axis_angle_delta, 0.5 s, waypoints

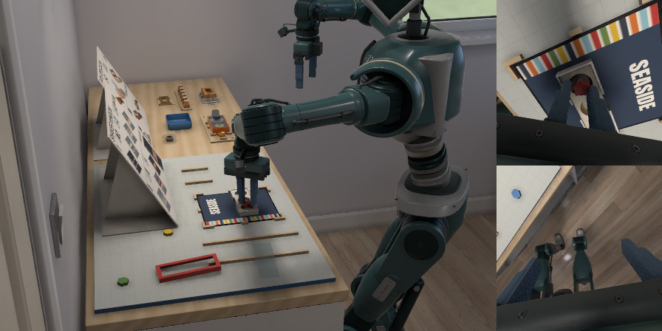R 371 -190 258, 0 0 -100, 0 -100 0, 110. L 385 234 47, -1 0 -100, 100 -2 -1, 23. Base. Camera -264 1711 871, 37 -84 -41, -92 -39 -2

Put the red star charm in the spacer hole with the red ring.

right position: 0.0 0.0 0.0
left position: 0.0 0.0 -0.6; rotation: -0.31 -0.61 0.73 0.4; gripper: 1.7
base: 0.0 0.0 0.0
